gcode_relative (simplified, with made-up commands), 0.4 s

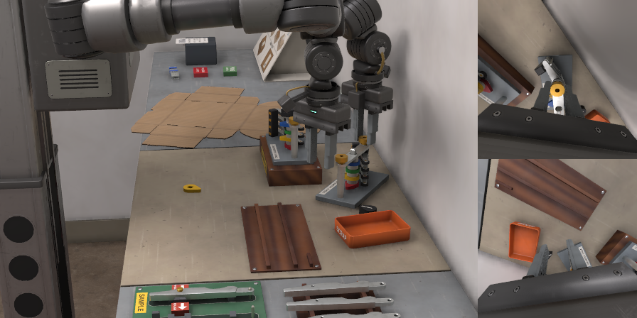R 502 -125 136, 0 0 -100, -64 77 0, 36. L 630 56 113, 0 0 -100, 62 -78 0, 26. Base. Camera 264 -1599 730, 5 93 -37, 100 -6 -2

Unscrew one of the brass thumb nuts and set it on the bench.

T2 G91 G1 X0.4 Y-0.2 Z-0.3 A0.0 B0.0 C11.0 S15.7
